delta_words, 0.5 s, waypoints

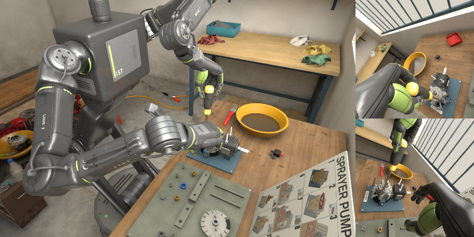R 68 463 483, 14 94 30, 83 -27 49, 46, tips 15 16 124, 23 77 125, 6 77 125, -10 40 66, -21 39 59. L 91 373 630, 0 100 1, -92 1 -39, 24, tips 17 -28 124, 20 -67 125, 4 -67 125, -13 -61 121, -27 -63 109. Base. Camera 1476, -1 60 80, 100 2 0

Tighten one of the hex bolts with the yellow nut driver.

R right 0 tipaway 0t500499500i499500500m500500500r500501499l500500500 L down 2 away 2 cw 49 tipleft 1 close 15t502462483i501525490m501513495r500500500l500500500 B500500500
